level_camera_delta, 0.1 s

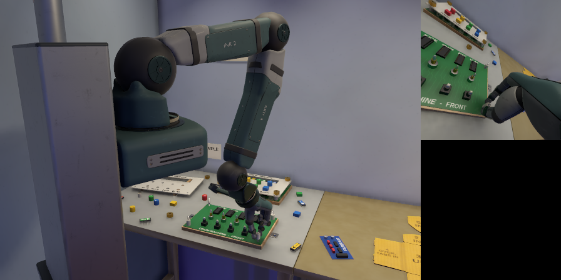R 130 510 871, 0 100 0, 79 0 62, 2, tips 16 33 124, 17 55 126, 6 45 63. Base. Camera 550, 0 26 97, 100 1 0

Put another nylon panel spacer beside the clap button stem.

R501507501500500500498t501509497i501491497m500500501 B500500500
